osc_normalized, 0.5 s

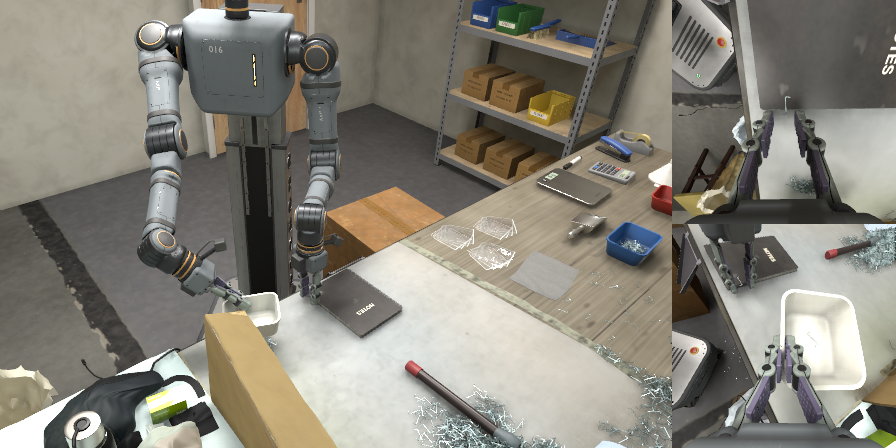R 582 109 98, -8 75 -66, 95 25 18, 2. L 457 247 31, 0 0 -100, 67 74 0, 28. Camera 1468 377 930, -83 -6 -56, -9 100 3

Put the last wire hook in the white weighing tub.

[0.000, 0.000, 0.000, 0.000, 0.000, 0.000, 1.00, -0.001, -0.001, -0.042, 0.000, 0.000, 0.000, 0.47]
